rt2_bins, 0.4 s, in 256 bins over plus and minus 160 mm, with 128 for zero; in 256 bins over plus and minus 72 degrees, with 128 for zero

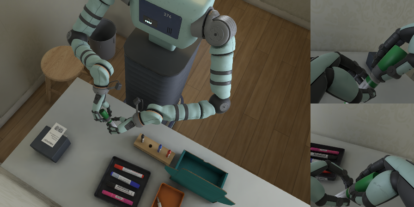R 471 -17 177, 3 51 -86, 97 -23 -10, 17, tips 13 25 104, 17 54 105, 4 55 105. L 474 3 143, -1 -84 -54, -100 1 0, 16, tips 13 -23 105, 18 -52 105, 4 -53 104. Base. Camera 803 296 1181, -44 -15 -89, -48 87 9

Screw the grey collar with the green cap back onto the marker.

0 128 128 128 128 128 127 247 127 123 130 128 130 129 128 130 129 128 128 128 128 128 128 252 128 127 128 128 129 128 128 128 128 128 128 128
